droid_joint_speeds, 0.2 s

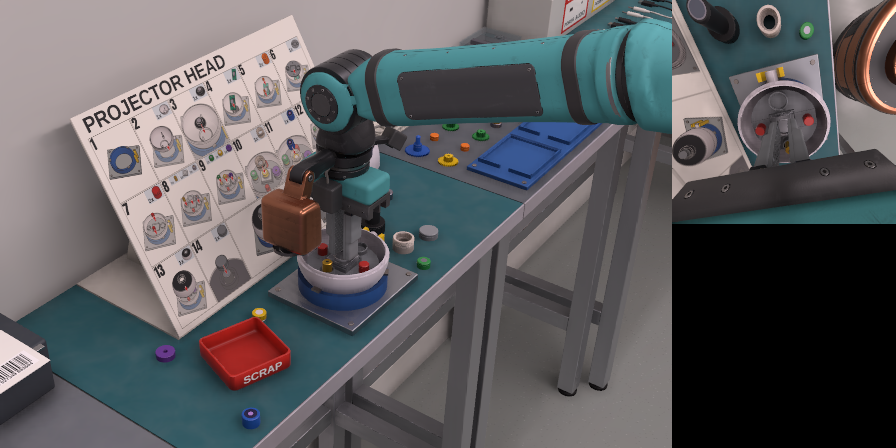R joints -5 1 108 0 71 -92, 654 51 70, 0 0 -100, -99 -11 0, 12. Camera -72 837 803, 57 -61 -55, -73 -69 1

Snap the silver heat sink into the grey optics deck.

[0.10, 0.02, -0.13, 0.00, 0.11, -0.10, 0.89]
